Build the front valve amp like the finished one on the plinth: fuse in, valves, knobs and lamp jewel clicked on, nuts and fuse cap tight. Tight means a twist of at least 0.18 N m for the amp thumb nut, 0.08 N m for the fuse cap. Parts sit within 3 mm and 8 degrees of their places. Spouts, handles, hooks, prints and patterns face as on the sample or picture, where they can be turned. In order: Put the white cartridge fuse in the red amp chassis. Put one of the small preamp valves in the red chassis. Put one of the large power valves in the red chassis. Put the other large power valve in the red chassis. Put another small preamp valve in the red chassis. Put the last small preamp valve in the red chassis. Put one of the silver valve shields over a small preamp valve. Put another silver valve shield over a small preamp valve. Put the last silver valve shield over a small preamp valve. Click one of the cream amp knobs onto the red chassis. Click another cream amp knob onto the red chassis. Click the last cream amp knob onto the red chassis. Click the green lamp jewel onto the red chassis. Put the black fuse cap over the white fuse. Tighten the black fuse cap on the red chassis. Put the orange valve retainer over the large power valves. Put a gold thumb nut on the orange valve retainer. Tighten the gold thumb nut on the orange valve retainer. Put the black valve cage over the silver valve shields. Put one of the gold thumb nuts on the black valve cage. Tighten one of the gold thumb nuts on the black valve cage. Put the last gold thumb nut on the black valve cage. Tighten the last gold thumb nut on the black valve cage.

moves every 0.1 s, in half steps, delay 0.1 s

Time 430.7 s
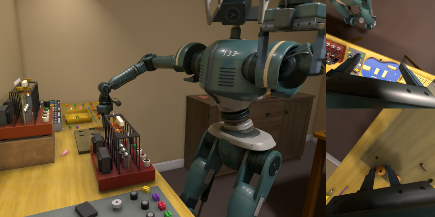C515 R421609558500600501486501401026e482521584 L568511379499600500556501417110e641472385

hold
R500496500
R501480496500498500500
R504456486501494502500
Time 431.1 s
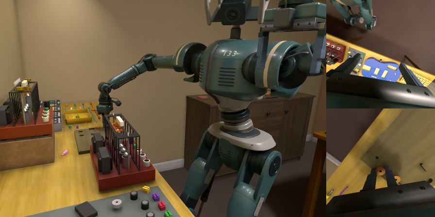C515 R421608558500600501486501401025e482520584 L568511379499600500556501417110e641472385

R511436464500486500500
R519424443500478500500
R525424426500472500500
R529426419500470500500
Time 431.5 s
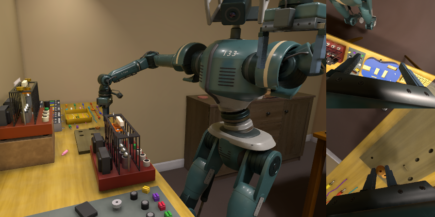C515 R425593547500600501501501400025e484517586 L568511379499600500556501417110e641472385

R529434417499468498500
R531438412499466498500
R530442408500466500500
R532442406500466500500
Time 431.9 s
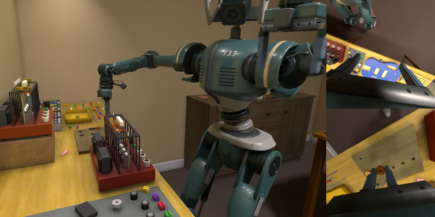C515 R431580529500600501524501403025e481518583 L568511379499600500556501417110e641472385

R532446406499464498500e461512465 Le500500500
R532450408499464498500
R532450406500464500500
R535454403500464500500
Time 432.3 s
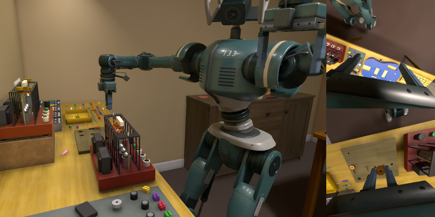C515 R438569509500600501549501413025e472521574 L568511379499600500556501417110e641472385

R534456401500462500500
R533462403499462498500
R531472412499466498500
R526482424498472501500
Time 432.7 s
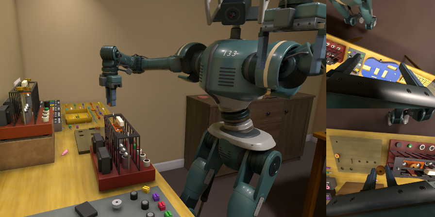C515 R445561489500600501570501429025e462524559 L568511379499600500556501417110e641472385

R520498445498480501500
R513512463500486500500
R505514482
R502510493
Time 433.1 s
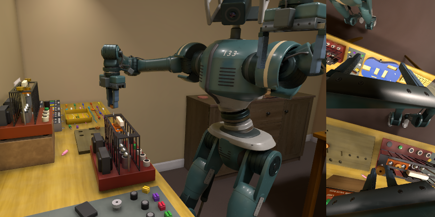C515 R448562481500600501578501437025e459525551 L568511379499600500556501417110e641472385

hold
hold
hold
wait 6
R500510500
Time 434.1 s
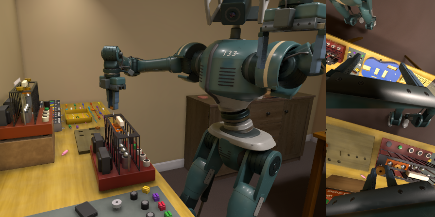C515 R448563480500600501577501437025e459526551 L568511379499600500556501417110e641472385

R500520500
R500526500
R500522500
R500514500
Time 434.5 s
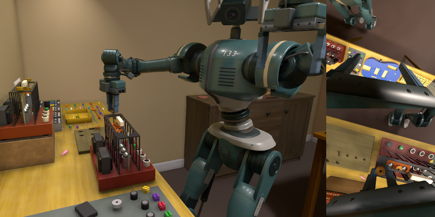C515 R448567480500600501577501437025e459527552 L568511379499600500556501417110e641472385

hold
hold
R498504501500542500500
R498504501500586500500e500498500
R498504501500608500500
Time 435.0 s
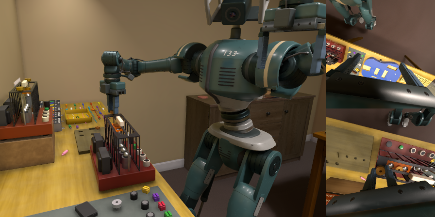C515 R448567480500600501564501423025e459527552 L568511379499600500556501417110e641472385

R498504501500608500500
R499504502500610500500
R499504502500610500500
R499504502500610500500
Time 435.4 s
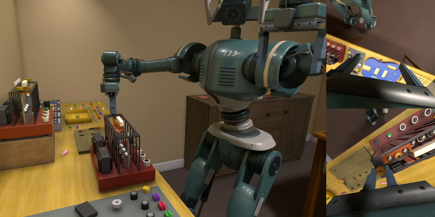C515 R448568481500600501492501400025e459528552 L568511379499600500556501417110e641472385

R499504502500610500500
R499504502500610500500
R501504502500608500500
R501504502502610499500e499500498
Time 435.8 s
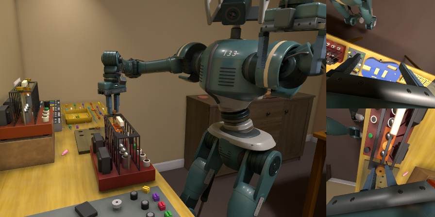C515 R448568481500600500425500434025e460529552 L568511379499600500556501417110e641472385

R501502502502610499500
R501502502500610500500
R501502502500610500500
R501502502502610499500
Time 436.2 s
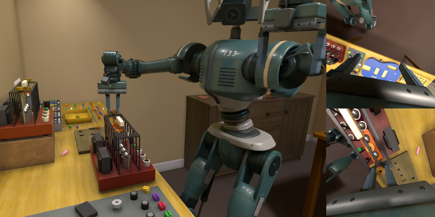C515 R448568481500600500400500507025e460529552 L568511379499600500556501417110e641472385

R500502500502608499500
R500502500500608500500
R500502500500608500500e500498500
R500502500500608500500
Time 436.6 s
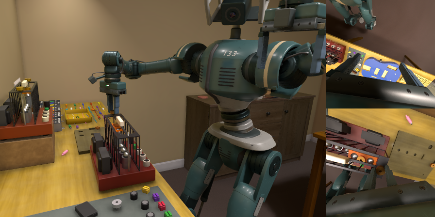C515 R448568481500600500434500575025e460529552 L568511379499600500556501417110e641472385

R500502500500608500500
R500502500500608500500
R500502500500608500500
R500502500499606498500
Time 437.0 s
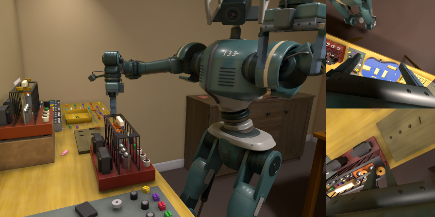C515 R448568481499600500506500600025e460530552 L568511379499600500556501417110e641472385

R499502498499608498500
R499502498500608500500
R499502498500608500500
R498502501500608500500e500500500
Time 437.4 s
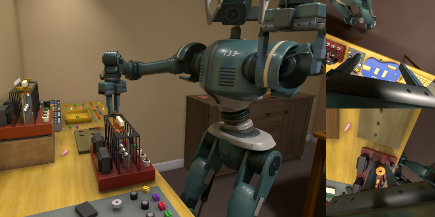C515 R448568480499600500574500567025e460531551 L568511379499600500556501417110e641472385

R498502501500602500500
R498502501500566500500
hold
hold
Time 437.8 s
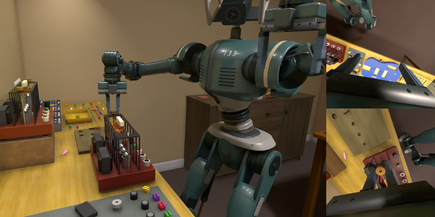C515 R448568480500600501599500516025e460531551 L568511379499600500556501417110e641472385

hold
R500502500500500500510
R500502500500500500508
hold
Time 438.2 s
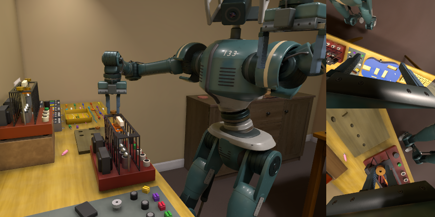C515 R448568480500600501599500515035e460531551 L568511379499600500556501417110e641472385

hold
R499500498500476500500
R499500498500434500500
R500500500500404500500
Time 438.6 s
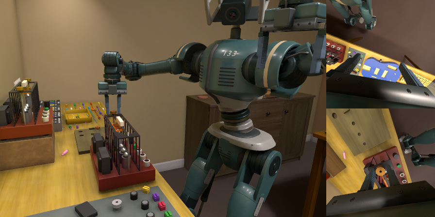C515 R448568480500600501594500535033e460531551 L568511379499600500556501417110e641472385

R500500500500392500500
R500498500500390500500
R500498500500390500500
R500500500500392500500
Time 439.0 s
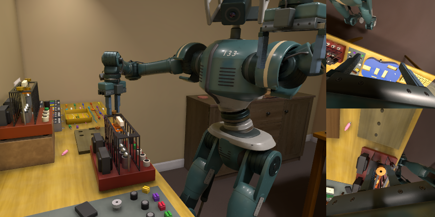C515 R448568480500600501542500591033e460531551 L568511379499600500556501417110e641472385

R500500500500392500500
R500500500500390500500
R501500502500390500500
R501500502500392500500e500488506
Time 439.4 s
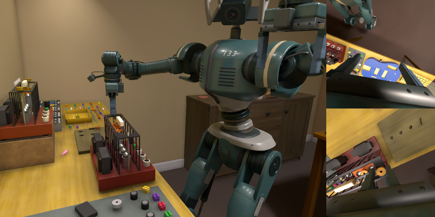C515 R448568480500600501465499594033e460530552 L568511379499600500556501417110e641472385

R500500500500392500500
R498500499500390500500
R500500500500390500500
R500500500500390500500
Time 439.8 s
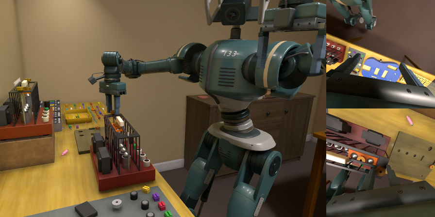C515 R448568480500600501409500541033e459529552 L568511379499600500556501417110e641472385

R500500500500392500500
R500500500499392498500
R500500500499392498500
R500500500500392500500
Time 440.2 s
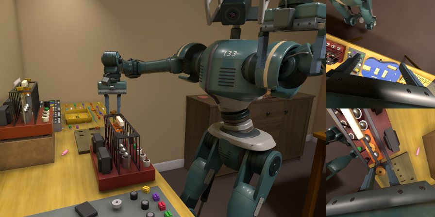C515 R448568480500600501406501465033e459528552 L568511379499600500556501417110e641472385

R500500500500392500500
R500500500500390500500
R500500500500390500500
R501500502500392500500
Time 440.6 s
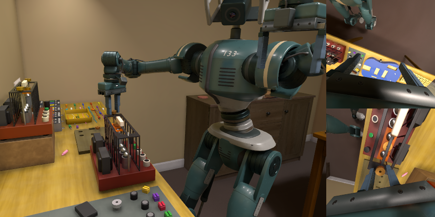C515 R448568480500600501459501409033e459528552 L568511379499600500556501417110e641472385

R501500502500392500500
R500500500500390500500
R500500500500392500500
R500500500500392500500
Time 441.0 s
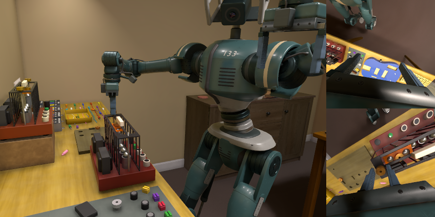C515 R448568481500600501535501406033e459528552 L568511379499600500556501417110e641472385

R500498500500392500500e499488504
R500498500500414500500
R498500501500456500500
R500500500
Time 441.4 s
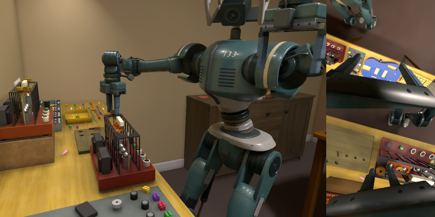C515 R448568481500600501581501441033e459526553 L568511379499600500556501417110e641472385

R500500500
R500500500500500500467
hold
hold
hold
